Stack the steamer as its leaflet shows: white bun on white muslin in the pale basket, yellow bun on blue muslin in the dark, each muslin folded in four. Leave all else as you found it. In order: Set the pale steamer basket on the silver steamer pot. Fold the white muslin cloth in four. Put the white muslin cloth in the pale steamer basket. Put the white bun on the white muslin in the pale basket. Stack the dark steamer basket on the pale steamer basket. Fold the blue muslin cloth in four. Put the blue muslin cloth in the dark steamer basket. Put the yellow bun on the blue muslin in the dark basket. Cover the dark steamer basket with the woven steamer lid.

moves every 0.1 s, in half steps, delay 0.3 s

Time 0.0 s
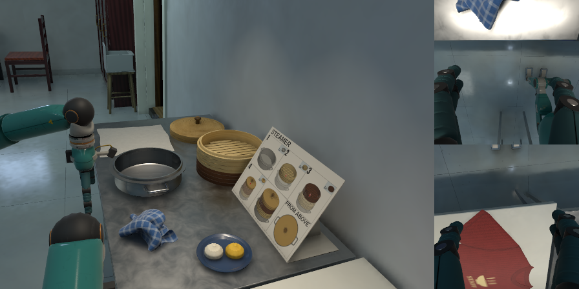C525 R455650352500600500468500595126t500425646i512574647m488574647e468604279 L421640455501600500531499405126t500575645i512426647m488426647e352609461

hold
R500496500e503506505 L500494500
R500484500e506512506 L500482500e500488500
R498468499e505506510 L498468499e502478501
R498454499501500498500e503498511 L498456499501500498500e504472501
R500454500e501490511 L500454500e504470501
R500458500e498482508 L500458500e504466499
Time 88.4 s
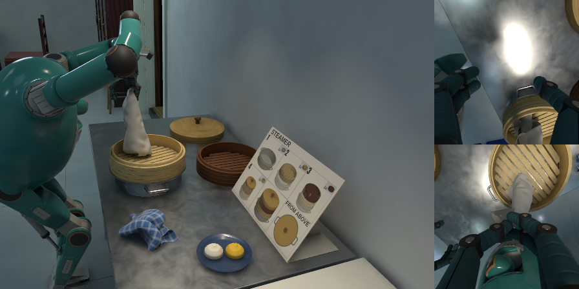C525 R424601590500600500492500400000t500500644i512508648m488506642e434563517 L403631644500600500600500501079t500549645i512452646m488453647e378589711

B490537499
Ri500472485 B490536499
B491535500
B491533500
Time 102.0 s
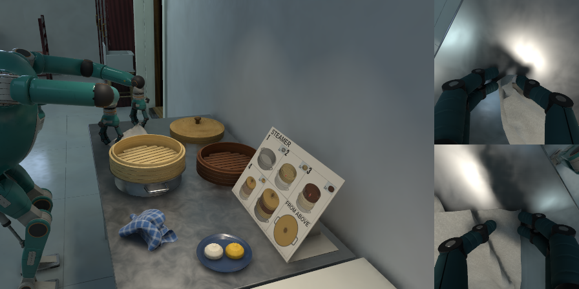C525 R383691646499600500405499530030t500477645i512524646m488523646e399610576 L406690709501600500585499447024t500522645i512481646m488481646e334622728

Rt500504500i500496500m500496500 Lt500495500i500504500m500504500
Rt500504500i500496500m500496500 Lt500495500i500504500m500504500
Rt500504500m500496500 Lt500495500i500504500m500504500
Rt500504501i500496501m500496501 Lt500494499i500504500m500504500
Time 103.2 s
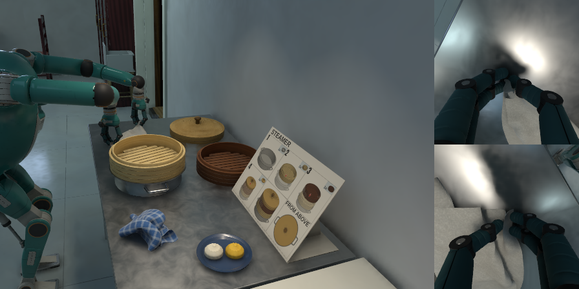C525 R384691646501600500405501530006t500488646i512512647m488510647e398609576 L406690708501600500585499447000t500510645i512495646m488494646e334622728

Rt500507499i500494499m500494499
Ri500494500m500494499 Lt500495498i500504499m500505498
Rt500503499i500494500m500497499 Lt500484492i500512494m500513494
Rt500514494i500492496m500489495 Lt500475485i500519489m500521489
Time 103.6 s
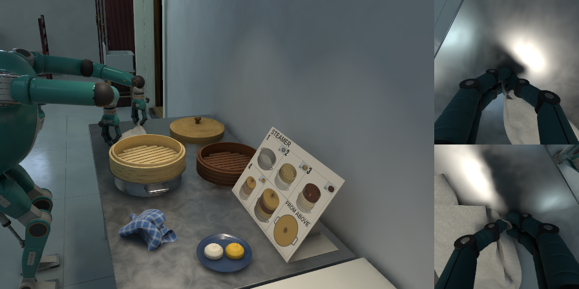C525 R384690646501600500405501530000t500492647i512507647m488506648e398609576 L406690709501600500585499447000t500508646i512498647m488496647e334622728

Rt500524487i500484491m500481491 Lt500473483i500521488m500523487
Rt500532480i500479487m500475486 Lt500475484i500519489m500522488
hold
Rt500530481
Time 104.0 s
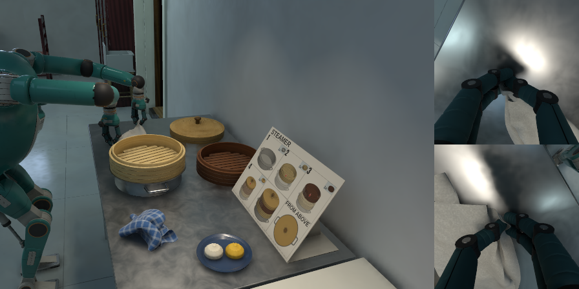C525 R384690646501600500405501530000t500492647i512504647m488505648e399609576 L406690709500600500585500447000t500505645i512501645m488498646e334622728

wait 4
R499492497 L502490501
R499468497499498502500 L500468500
R501438496500494500500 L492436499500494500500
R501418490500490500500e502446482 L478418495500488500500
R503408484500486500500e501440477 L468410494500482500500
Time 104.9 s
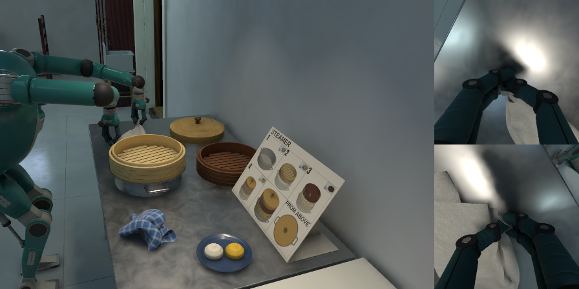C525 R383690646500600500405500530000t500494646i512503646m488505647e399609576 L406689709499600500585500447000t500505644i512502645m488498646e334622728

R504406482499482502500e498444472 L461410492500478500500
R503408478499480502500e496450472 L455410490499478502500
R501406477500480500500e494450471 L454408487499478502500
R497412476499480502500e493452470 L450416484499476502500
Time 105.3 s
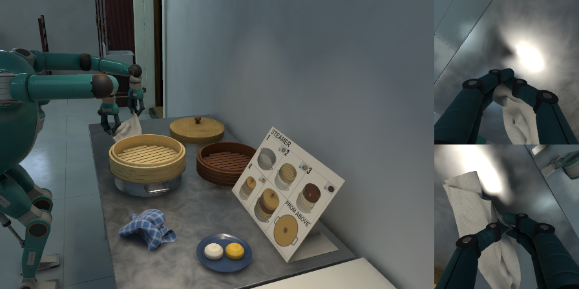C525 R384673644501600500403501523000t500494646i512503646m488505648e399598572 L402672708500600500589500454000t500505644i512502645m488498646e331614733

R495412477499480502500e491452470 L449412482500476500500
R493416475500482500500 L446414479499478502500
R489418474498482499500 L445418474499478502500e477450512
R488420473497480501500 L444420472499478502500e474436509
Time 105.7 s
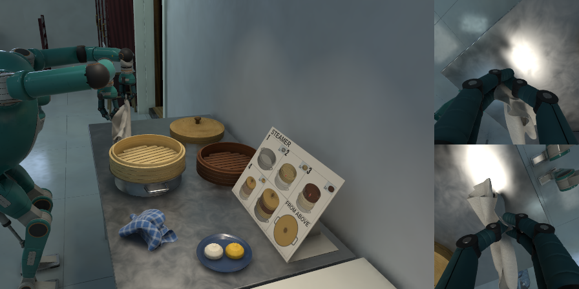C525 R384655639500600500400500510000t500494646i512502646m488505648e398587565 L392655706500600500595500468000t500505644i512502645m488499646e325605739

R484424472499482502500 L441424469499480502500e475444507
R480428471500482500500 L437428466499480502500e472438504
R477434467500482500500 L434432462499478502500e472444504
R475436467499482502500 L431432459497478501500e477454501
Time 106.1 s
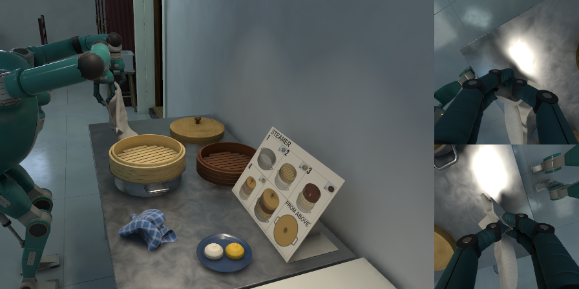C525 R382634633500600500400500493000t500494646i512502646m488505648e395578559 L379634700501600501599499487000t500504644i512502645m488499646e319593742

R473442466499482504500e490484486 L429440459496480505500e482464498
R467446464498484508500e487480475 L428444454498482508500
R463458459496486511500e487484475 L425458451496482513500
R459466458495488515500 L430466451495486517500
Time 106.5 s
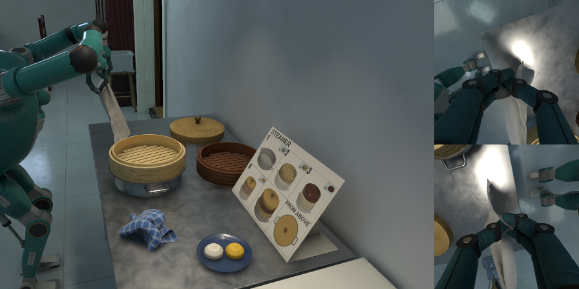C525 R377619626500600500402500479000t500495646i512502646m488505648e392571553 L364619692500600500600500503000t500504644i512502645m488499646e313581743

R458478461494490519500 L437476455494490519500
R467488471493492517500 L453486464493492517500
R478492483494496511500 L470492476494494513500
R490496493498498506500 L485496489
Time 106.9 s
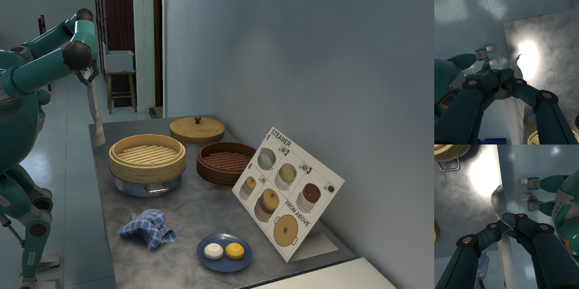C525 R369608617493600498405492468000t500495646i512502646m488505648e389568547 L347608681493600498598508516000t500504644i512502645m488500646e311574741

R497500497
hold
hold
hold
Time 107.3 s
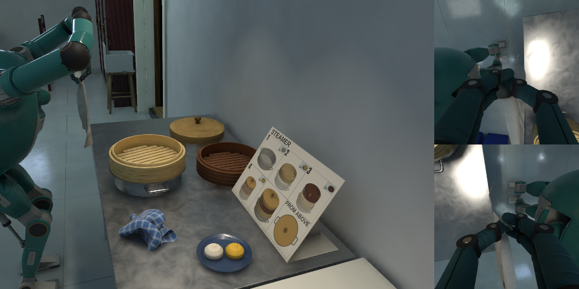C525 R363606612484599494408483465000t500495646i512502646m488505648e389568545 L339606676484599494596517520000t500504644i512502645m488500646e312573740

hold
hold
hold
hold
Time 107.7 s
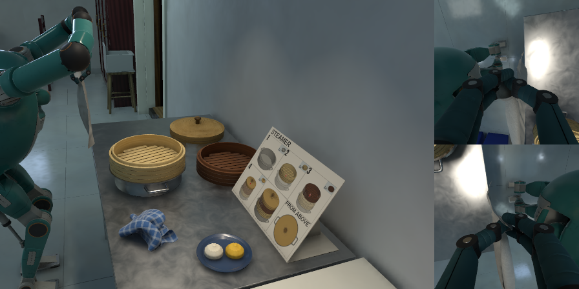C525 R363606612484599494408483465000t500495646i512502646m488505648e389568545 L339606676484599494596517520000t500504644i512502645m488500646e312573740

hold
hold
hold
hold
